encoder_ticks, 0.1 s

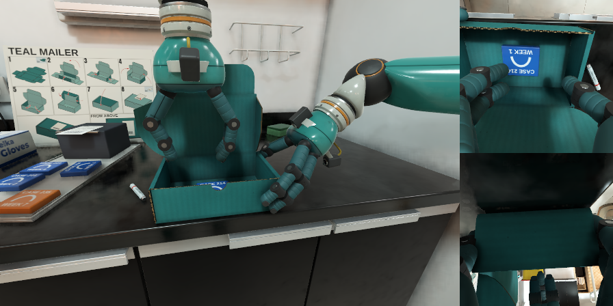R joints 62 52 -48 89 111 -65 -152, 486 -76 28, -9 73 -67, -99 -12 0, 112, tips 0 -66 147, 12 61 148, -12 65 148. L joints 93 37 -66 94 85 -95 -9, 470 31 89, 5 0 -100, -9 100 0, 58, tips 0 37 145, 12 -38 146, -12 -38 146. Torso joints 471. Base. Head -3 20. Camera 200 -6 182, 94 -5 -34, -6 -100 0
2749,2642,1496,3064,3307,1304,324,112,0,-66,147,12,61,148,-12,65,148,3108,2474,1300,3119,3019,967,1941,58,0,37,145,12,-38,146,-12,-38,146,471,0,0,2048,2010,2277

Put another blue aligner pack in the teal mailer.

2750,2643,1496,3066,3305,1305,326,97,0,-45,151,12,36,150,-12,48,152,3080,2568,1317,3187,3038,964,1910,67,0,42,146,12,-42,147,-12,-42,147,471,0,0,2048,2010,2277
